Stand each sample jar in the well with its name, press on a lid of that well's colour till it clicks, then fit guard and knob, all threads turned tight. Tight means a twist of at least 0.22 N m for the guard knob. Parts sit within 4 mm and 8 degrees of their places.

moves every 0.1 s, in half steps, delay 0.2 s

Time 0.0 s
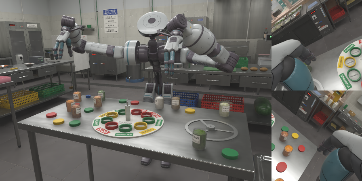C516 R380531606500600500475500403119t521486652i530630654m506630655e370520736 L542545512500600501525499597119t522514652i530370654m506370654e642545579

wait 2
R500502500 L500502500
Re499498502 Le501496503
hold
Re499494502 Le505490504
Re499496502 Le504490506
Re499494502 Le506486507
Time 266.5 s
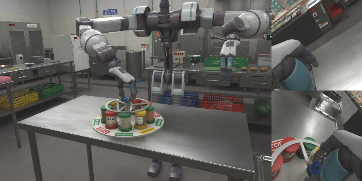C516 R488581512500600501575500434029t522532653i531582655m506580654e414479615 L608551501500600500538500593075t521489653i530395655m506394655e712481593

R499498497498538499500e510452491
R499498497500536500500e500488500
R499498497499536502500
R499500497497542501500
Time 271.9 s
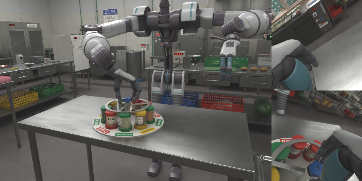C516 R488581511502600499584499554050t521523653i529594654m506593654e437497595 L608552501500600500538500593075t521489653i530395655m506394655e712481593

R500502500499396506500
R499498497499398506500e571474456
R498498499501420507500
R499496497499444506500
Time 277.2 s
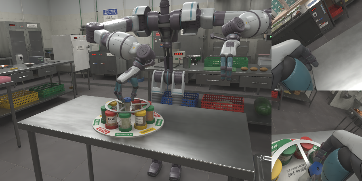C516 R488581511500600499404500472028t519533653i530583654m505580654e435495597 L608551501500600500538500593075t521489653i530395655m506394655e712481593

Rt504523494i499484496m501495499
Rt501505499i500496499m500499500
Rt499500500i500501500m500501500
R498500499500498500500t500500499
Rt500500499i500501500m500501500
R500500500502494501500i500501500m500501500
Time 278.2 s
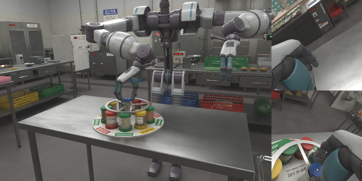C516 R488581511500600500407499463037t520528653i530587655m505583654e433493598 L608552501500600500538500593075t521489653i530395655m506394655e712481593

R498500504501398498500t501498501
R499498502501396498500t500501500m501499500e433462565
R499502502499396497500
R500498500499398497500e452462551
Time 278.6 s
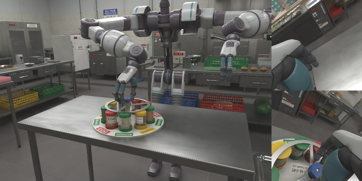C516 R488581511499600501446500416052t521522654i530593655m505594655e421486609 L608551501500600500538500593075t521489653i530395655m506394655e712481593

R499500502499410497500
R500498500499424497500e486452513
R500500500502434496500
R501498498501446498500e516432483
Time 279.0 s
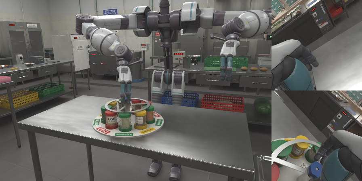C516 R488581511499600500512500401050t521523653i530593655m506593654e414477615 L608552501500600500538500593075t521489653i530395655m506394655e712481593

R501496498499456497500
R499498497501464498500
R498502499501466498500e504500495
R499500497500466500500e486544512
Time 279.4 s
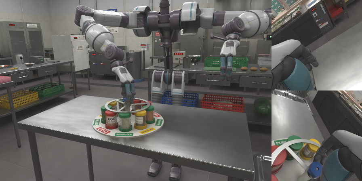C516 R488581511499600499548500412050t521523653i530593655m506593654e417466612 L608551501500600500538500593075t521489653i530395655m506394655e712481593

R498500499500464500500e477578523
R497502501502458501500e481596524
R497498501501448498500
R499500502501444498500
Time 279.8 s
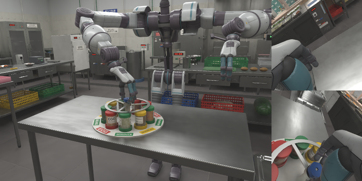C516 R488581511499600500569500427050t521523653i530593655m506593654e414479615 L608552501500600500538500593075t521489653i530395655m506394655e712481593

R502502501500440500500e520554483
R503500499499428502500
R501500498500418500500e550536450
R501504498502408501500
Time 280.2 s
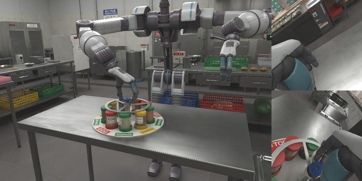C516 R488581511500600499592500462050t521523653i530593655m506593654e417493613 L608551501500600500538500593075t521489653i530395655m506394655e712481593

R501502498501400503500e584516421
R503502499500396504500
R503500499500396504500e601494417
R503500499502396505500
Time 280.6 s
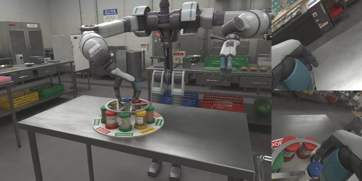C516 R487581511502600499596499529050t521523653i530593655m506593654e433498599 L608551501500600500538500593075t521489653i530395655m506394655e712481593

R501498498501396507500e600484430
R501500498501396507500
R499500497499400506500e572476455
R499500497499420506500
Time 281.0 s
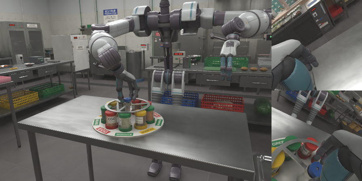C516 R488581511502600499550500587050t521523653i530593655m506593654e451496586 L608552501500600500538500593075t521489653i530395655m506394655e712481593

R498498499499444506500
R498500499500470504500
R496500498500488504500
hold
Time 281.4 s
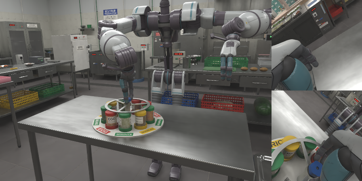C516 R488581511502600500501500600050t521523653i530593655m506593654e458493583 L608552501500600500538500593075t521489653i530395655m506394655e712481593

hold
Rt500501500i500498500m500499500
R500500500499502502500t500505500i500495500m500495500
Rt500508500i500491500m500492500
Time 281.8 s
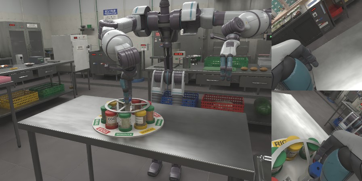C516 R488581511500600500498500600050t521523653i530593655m506593654e458493582 L608552501500600500538500593075t521489653i530395655m506394655e712481593

R500500500t500511500i500490500m500490500
Rt500511500i500489500m500489500
R500500500500502500500t500499500i500495500m500489500
R500500500t501511497i500491497m500499499
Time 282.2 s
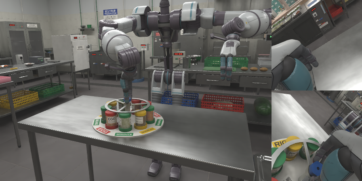C516 R488581511500600500499500600034t521530654i530585655m506584654e458493582 L608552501500600500538500593075t521489653i530395655m506394655e712481593

R500500500500504500500t502524492i499484494m500496496
R501500498500516500500t504536487i499478492m500493495
R501500498500532500500t503529491i499482494m500494497
R500498500501560498500t504529491i500479494m500493498e472510514
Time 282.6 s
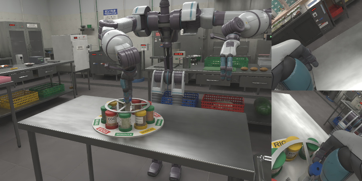C516 R488581511500600500502500600030t521532653i530583654m506582654e458493583 L608552501500600500538500593075t521489653i530395655m506394655e712481593

R499498502499586497500i500478493m500492497
R500498500498598499500t503531490e431512540
R500498500499600497500t504532489i499477492
R500498500499600497500e411508562
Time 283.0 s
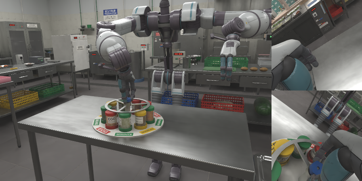C516 R488581511499600500549501587030t521533653i531583655m506582654e449496587 L608552501500600500538500593075t521489653i530395655m506394655e712481593

R500498500499600497500m501492497
R500498500497600497500e404498577
R498498499497598497500
R499498497497586497500e428484567
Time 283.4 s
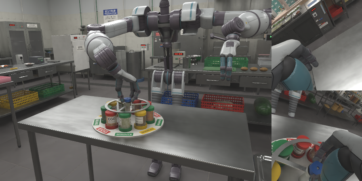C516 R488581511498600501594501533029t521533653i531583655m506581653e430497601 L608552501500600500538500593075t521489653i530395655m506394655e712481593

R501498498497572497500
R501498498496564498500
R499498497498564499500e462464538
R499496497498564499500
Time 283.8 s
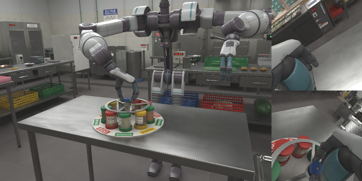C516 R488581512500600501597501475029t521533653i531583655m506581653e418493613 L608551501500600500538500593075t521489653i530395655m506394655e712481593

R500498496496562498500
R500498496496556498500e489432504
R500498496497548501500
R500498496499544502500e503446493
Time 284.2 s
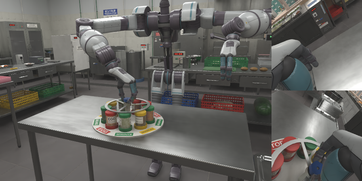C516 R488581512500600500576500435029t521532653i532582654m506581653e414482616 L608551501500600500538500593075t521489653i530395655m506394655e712481593

R500498496500542500500e496484505
R498498495498542499500e488522517
R497498497497544501500t509533489i498480493e485554524
R495498496499552502500e488570523
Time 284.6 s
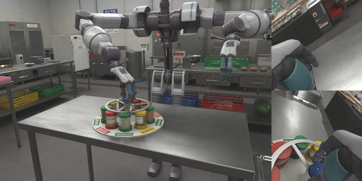C516 R488581512501600501552500415029t517532652i532581654m506582654e413477617 L608552501500600500538500593075t521489653i530395655m506394655e712481593

R494498493499558502500t512533489
R494496493497540501500
R493496495497518501500
hold
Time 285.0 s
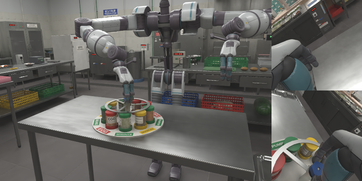C516 R489581512501600501519500402029t516532652i532580654m506583654e412489620 L608551501500600500538500593075t521489653i530395655m506394655e712481593

Rt513533489m500490497
R492496494499504502500
R492496494499520502500
R492496494499536502500t514533488i497481493
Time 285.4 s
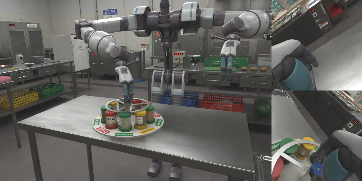C516 R489581512501600500516500401029t517532652i532580654m506583654e412489620 L608551501500600500538500593075t521489653i530395655m506394655e712481593

R491496496499552502500e513520486
R491498496499560502500e520520478
R491498496499564502500e527522472
R488496497501562503500t513532489i498482494m500488496e530522471
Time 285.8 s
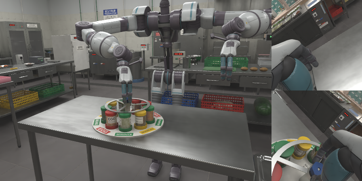C516 R489581512501600500491500400028t519533652i531579654m506584654e414493617 L608552501500600500538500593075t521489653i530395655m506394655e712481593

R487498499501544503500e520514478
hold
Rt516533489i498484494m500487495
hold
